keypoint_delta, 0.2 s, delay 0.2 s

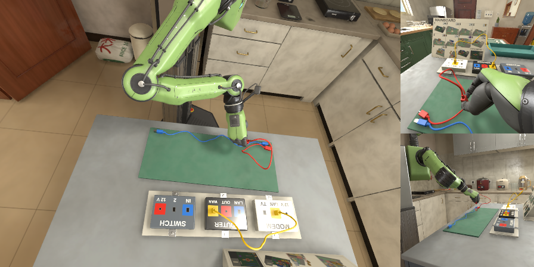R 247 588 324, 50 86 -5, -17 4 -98, 2, tips 15 36 124, 16 60 125, 7 45 63, -10 43 56. Base. Camera 1538, 11 86 50, 99 -12 0

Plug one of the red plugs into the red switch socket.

R533505493545463514548466523t502519493i503481493m500500500r500500500 B500500500
